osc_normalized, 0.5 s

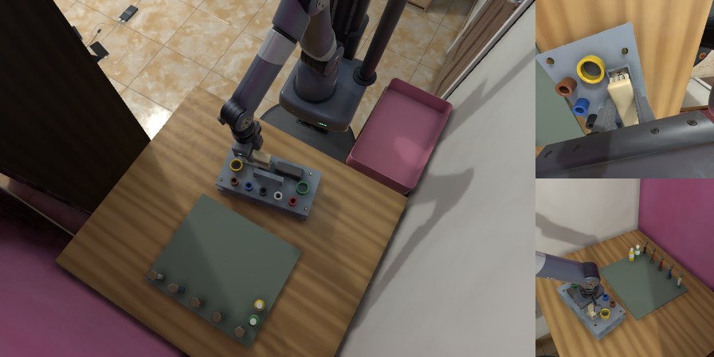R 439 -62 122, -2 17 -99, -99 -11 0, 31. Base. Camera 824 168 1116, -31 -14 -94, -44 90 1

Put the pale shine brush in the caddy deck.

[-0.002, -0.001, -0.162, 0.011, -0.023, 0.002, 1.00, 0.000, 0.000, 0.000]
